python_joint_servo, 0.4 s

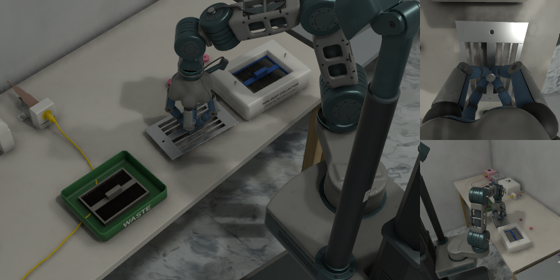R joints 27 -80 11 106 0 63 -85, 423 210 41, 0 0 -100, -74 67 0, 16, tips 0 -16 157, 18 0 157, 0 19 158, -17 0 157. Torso joints 419. Camera -535 851 1290, 53 -39 -75, -58 -81 1
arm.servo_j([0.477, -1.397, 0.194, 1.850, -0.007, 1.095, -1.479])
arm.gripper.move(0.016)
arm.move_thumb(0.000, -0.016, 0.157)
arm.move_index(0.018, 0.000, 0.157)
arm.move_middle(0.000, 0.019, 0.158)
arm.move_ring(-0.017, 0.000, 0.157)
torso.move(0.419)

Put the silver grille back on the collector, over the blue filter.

arm.servo_j([0.519, -1.338, 0.027, 1.774, -0.012, 1.339, -1.575])
arm.gripper.move(0.001)
arm.move_thumb(0.000, -0.002, 0.150)
arm.move_index(-0.002, 0.000, 0.146)
arm.move_middle(0.000, -0.006, 0.143)
arm.move_ring(0.005, 0.000, 0.144)
